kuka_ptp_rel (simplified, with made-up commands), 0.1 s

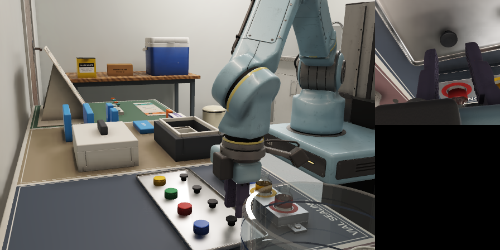R joints -41 52 -1 84 -13 52 27, 512 385 40, 0 -1 -100, 0 -100 1, 28. Torso joints 503. Camera 778 872 308, -33 -91 -23, -94 34 1

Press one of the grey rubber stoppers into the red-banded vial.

PTP_REL {A1 0.11, A2 0.31, A3 0.00, A4 -0.08, A5 0.07, A6 -0.30, A7 -0.01}
